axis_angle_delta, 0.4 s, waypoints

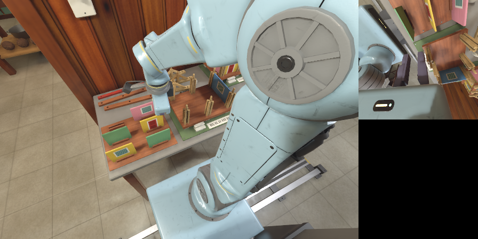R 347 66 198, 2 1 -100, 98 -21 2, 17. Base. Camera 5 154 611, 53 -24 -81, -42 -91 0

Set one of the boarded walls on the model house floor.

position: -1.7 4.9 -6.7; rotation: -0.06 0.12 0.99 11.5
base: 0.0 0.0 0.0
